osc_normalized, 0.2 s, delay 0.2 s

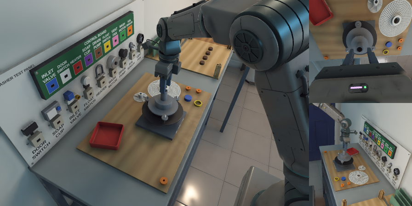R 546 -190 1038, 0 -1 -100, 11 -99 1, 41. Base. Camera 275 358 1527, 36 -63 -69, -85 -53 4

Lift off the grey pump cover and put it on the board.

[0.002, 0.003, -0.103, 0.000, 0.000, 0.000, 0.26, 0.000, 0.000, 0.000]
